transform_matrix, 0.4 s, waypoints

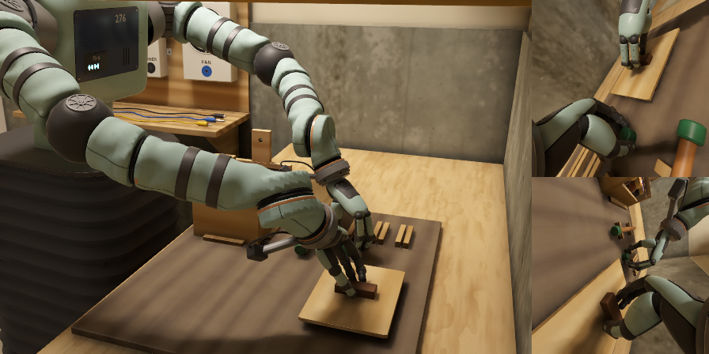R 661 -172 846, 50 4 -87, -9 100 0, 29, tips 13 18 104, 20 59 105, 5 59 106. L 607 -20 830, 0 0 -100, -94 34 0, 20, tips 12 -23 105, 20 -55 106, 5 -57 105. Base. Camera 858 -893 1272, -40 85 -33, 90 43 0
right matrix: -0.863 -0.090 0.497 0.661 -0.078 0.996 0.044 -0.172 -0.499 0.000 -0.867 0.846; gripper: 0.029; thumb: 0.013 0.018 0.104; index: 0.020 0.059 0.105; middle: 0.005 0.059 0.106
left matrix: -0.341 -0.940 -0.002 0.607 -0.940 0.341 0.000 -0.020 0.001 0.002 -1.000 0.830; gripper: 0.020; thumb: 0.012 -0.023 0.105; index: 0.020 -0.055 0.106; middle: 0.005 -0.057 0.105
base: 0.000 0.000 0.000

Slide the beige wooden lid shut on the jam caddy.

right matrix: -0.863 -0.089 0.497 0.661 -0.078 0.996 0.044 -0.171 -0.499 -0.001 -0.867 0.844; gripper: 0.017; thumb: 0.013 0.025 0.105; index: 0.020 0.052 0.105; middle: 0.005 0.055 0.106
left matrix: -0.339 -0.941 -0.003 0.606 -0.941 0.339 0.000 -0.020 0.001 0.003 -1.000 0.827; gripper: 0.002; thumb: 0.013 -0.032 0.103; index: 0.019 -0.049 0.105; middle: 0.005 -0.052 0.104
